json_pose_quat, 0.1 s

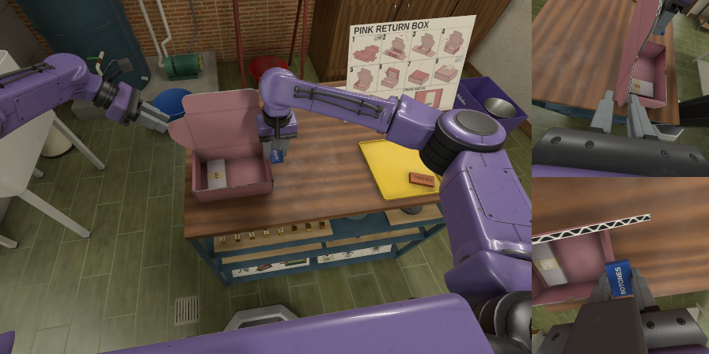R 550 -102 936, 0 0 -100, 1 -100 0, 35. L 641 188 999, -5 -71 -71, -99 -2 10, 24. Base. Head -9 57. Camera 119 -10 1490, 53 -8 -84, -15 -99 0
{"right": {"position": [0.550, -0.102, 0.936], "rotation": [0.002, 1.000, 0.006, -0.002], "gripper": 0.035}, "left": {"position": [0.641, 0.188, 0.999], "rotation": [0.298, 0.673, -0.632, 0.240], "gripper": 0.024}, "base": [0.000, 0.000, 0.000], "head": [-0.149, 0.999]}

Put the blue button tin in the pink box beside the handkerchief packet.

{"right": {"position": [0.557, -0.024, 0.931], "rotation": [-0.001, 1.000, 0.006, 0.002], "gripper": 0.025}}
